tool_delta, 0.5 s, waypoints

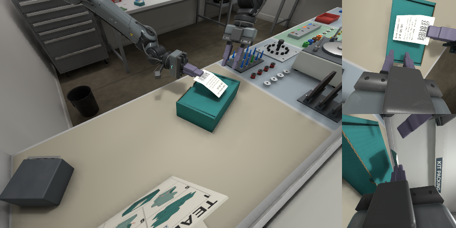R 86 356 511, 80 10 -60, 8 -100 -6, 0. L 199 333 531, -23 91 -35, -81 2 58, 29. Camera 496, -4 75 66, 100 5 0

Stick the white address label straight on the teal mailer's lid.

R502483501504501500499 L502501501500500500500
